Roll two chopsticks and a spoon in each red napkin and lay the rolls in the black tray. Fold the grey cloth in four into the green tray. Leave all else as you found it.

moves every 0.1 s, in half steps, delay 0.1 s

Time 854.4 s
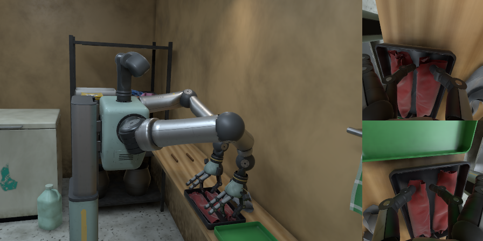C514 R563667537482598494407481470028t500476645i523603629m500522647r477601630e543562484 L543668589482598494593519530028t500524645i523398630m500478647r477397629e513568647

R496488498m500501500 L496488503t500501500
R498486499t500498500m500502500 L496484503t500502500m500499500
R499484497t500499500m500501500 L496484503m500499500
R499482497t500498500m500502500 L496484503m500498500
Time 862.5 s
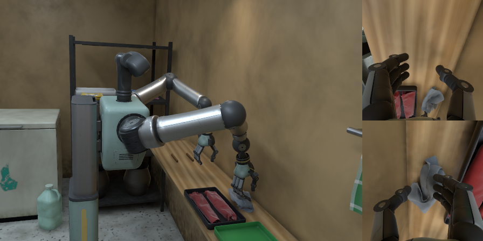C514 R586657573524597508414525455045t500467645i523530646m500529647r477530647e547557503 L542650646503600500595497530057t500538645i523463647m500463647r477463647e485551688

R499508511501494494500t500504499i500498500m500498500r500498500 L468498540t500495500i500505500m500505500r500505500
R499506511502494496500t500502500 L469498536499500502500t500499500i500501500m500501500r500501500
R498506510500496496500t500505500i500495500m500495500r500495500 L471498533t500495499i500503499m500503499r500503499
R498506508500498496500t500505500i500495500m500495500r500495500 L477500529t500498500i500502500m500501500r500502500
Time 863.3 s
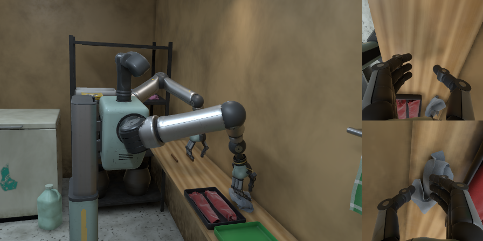C514 R587659577530595510419530450029t500476645i523523647m500522647r477523646e548558506 L532650660501600500595499530043t500531644i523470647m500470646r477470647e473552698

Rt500501500i500499500 L498500499499500502500t500496500i500503500m500502500r500503500
Lt500500501i500501500m500500501r500501500
Lt500496500i500502500m500502500r500502500
R499502502503498499500 Lt500501500m500501500r500500501
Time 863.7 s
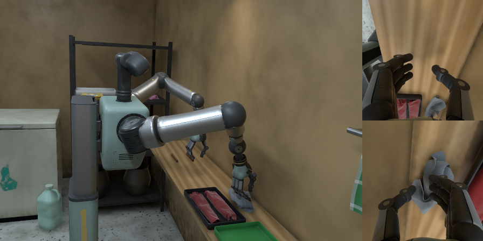C514 R587659577530595510419530450027t500477645i523522647m500521646r477522646e548558506 L532649660500600499595500530041t500529645i523471646m500471647r477472647e473552698

R503504504505492498500 Lr500500501
R506506505511488496500 Lr500499500
R507508508513486495500 Lr500500499
R507508508511486496500t500501500r500499500
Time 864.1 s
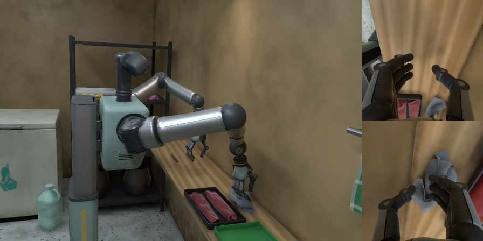C514 R588660578531594515422534447027t500477645i523522647m500521646r477522646e548559503 L532650660500600499595500530040t500529645i523472646m500471647r477472647e473552698

R506508505509488495500
R505510504506492496500e500520480
R501514503e503526488
R502514501e504522495
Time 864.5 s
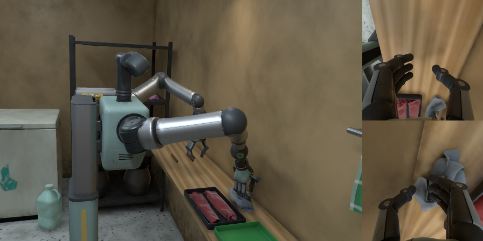C514 R590662580531592524428540443026t500477645i523522647m500521646r477521646e548564497 L532650660500600499595500530041t500530645i523472646m500471647r477472646e473552698

R499516502e504512502
R499518502
R498518499
R498514499
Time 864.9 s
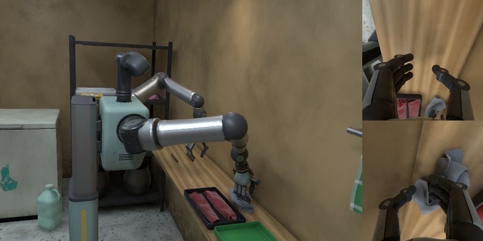C514 R590666580531592524428540443026t500477645i523522647m500521646r477521646e549567498 L532650660500600499595500530041t500530645i523472646m500471647r477472646e473552698

R500510500
R500506500
hold
hold
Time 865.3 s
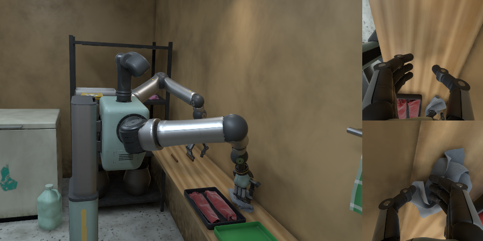C514 R590667580531592524428540443026t500477645i523522647m500521646r477521646e549567498 L532650660500600499595500530041t500530645i523472646m500471647r477472646e473552698

hold
R498504499t500501500i500499500
R500508500t500504499i500497500m500498500r500498500
R499508502t500499500i500499500m500501500r500501500
R499508502t500503500i500498500m500498500r500499500
R501506503t500500501m500499500
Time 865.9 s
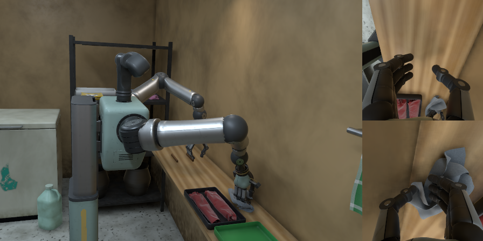C514 R590669580531592524428540443024t500479644i523520647m500521646r477520646e549568499 L532650660500600500595500530041t500530645i523472646m500471647r477472646e473552698

Rt500504500i500496500m500495500r500496500
R502502501i500496500r500496500
R502502501i500498500m500499500r500499500
R502502501t500501500i500499500m500499500r500499500
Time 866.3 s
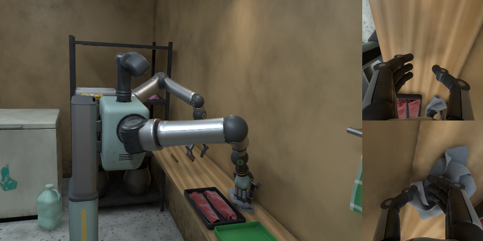C514 R591669581531592524428540443017t500482645i523516647m500517646r477517646e549569499 L532650660500600499595500530041t500530645i523472646m500471647r477472646e473552698

R501502503t500503500i500496500m500496500r500497500
R501502503t500504500m500495500r500496500
R502502501t500504500i500495500m500495500r500496500
R502500501t500504500i500496500m500496500r500495500
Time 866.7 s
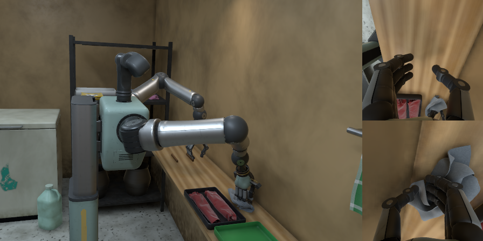C514 R592670581531592524428540443011t500485645i523513647m500513647r477514646e550569500 L532650660500600499595500530041t500530645i523472646m500471647r477472646e473552698

Rt500501500i500499500m500499500r500499500
Rt500505498i500497499m500497499r500498499
R500502500t500502500i500497500m500497500r500498500
Rt500504500i500495500m500495500r500496500
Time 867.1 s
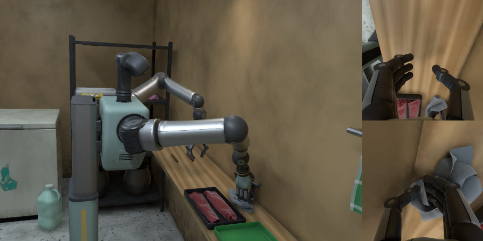C514 R592670582531592524428540443006t500487644i523510647m500511646r477512646e550569500 L532650660500600499595500530041t500530645i523472646m500471647r477472646e473552698

Rt500503501i500496500
Rt500503501i500495500m500495500r500496500
Rt500504500i500495500m500495500r500496500
Rt500505500i500495500m500494499r500496500
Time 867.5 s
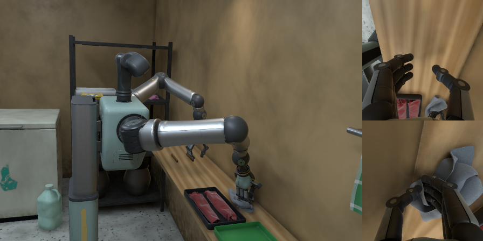C514 R592670582531592524428540443000t500490645i523505647m500508648r477507646e550569500 L532650660500600499595500530041t500530645i523472646m500471647r477472646e473552698

Rt500501499i500496500m500492499r500495500
Rm500496498r500495500
Rt500504499i500499500m500495498r500501500
Rt500508497i500498499m500494497r500500499
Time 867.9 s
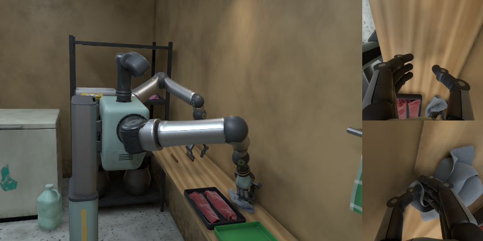C514 R592670582531592524428540443000t500489646i523501647m500506648r477503647e550569500 L532650660500600499595500530041t500530645i523472646m500471647r477472646e473552698

Rt500512496i500497498m500492497r500498499
Rt500513494i500496497m500491496r500496498
Ri500497498
Rt500511495
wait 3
